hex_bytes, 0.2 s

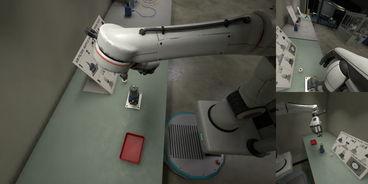R -17 435 379, -19 97 16, 67 1 74, 68, tips 22 22 176, 34 111 178, 9 112 178, -14 57 94, -30 55 85. Base. Camera 722, 1 85 53, 100 -1 0

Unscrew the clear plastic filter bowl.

7F883C9757786A9A2D808800800800800800800800800800800800800800800800800800800
